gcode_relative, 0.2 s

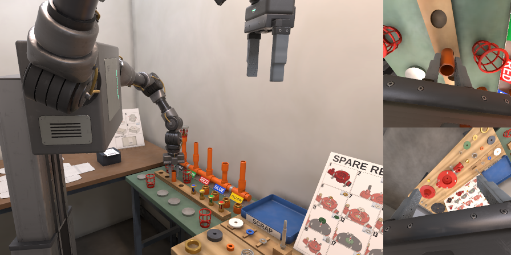R 461 -345 641, 0 0 -100, 0 100 0, 110. L 339 519 48, 0 0 -100, 100 7 0, 26. Base. Camera 268 -837 668, 12 96 -25, 99 -12 1

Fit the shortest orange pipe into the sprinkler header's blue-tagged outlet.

T2 G91 G1 X2.3 Y0.2 Z16.6 A0.0 B0.0 C0.0 S0.4
